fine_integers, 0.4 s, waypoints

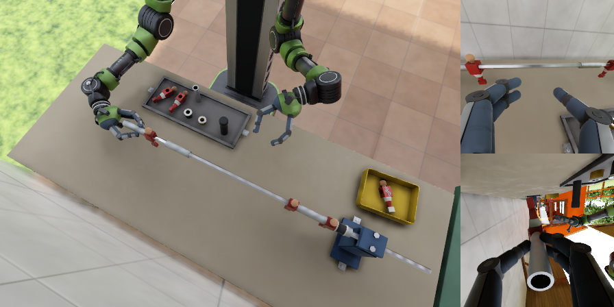R 651 -91 129, -3 100 0, -100 -3 0, 12, tips 0 -17 145, 12 12 146, -12 14 146. L 498 312 179, 92 -19 -34, -20 -98 0, 51, tips 0 35 145, 12 -34 147, -12 -34 147. Base. Camera 838 361 889, -31 -16 -94, -45 89 -1
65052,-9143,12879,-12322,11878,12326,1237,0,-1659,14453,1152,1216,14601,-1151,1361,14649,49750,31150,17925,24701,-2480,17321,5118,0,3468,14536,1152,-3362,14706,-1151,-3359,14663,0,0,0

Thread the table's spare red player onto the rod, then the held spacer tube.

65102,-5071,12889,-12305,11879,12314,0,0,-510,13993,1151,342,14225,-1151,252,14241,49763,31163,17910,24731,-2453,17297,5173,0,3475,14524,1151,-3431,14696,-1151,-3357,14653,2,-1,1
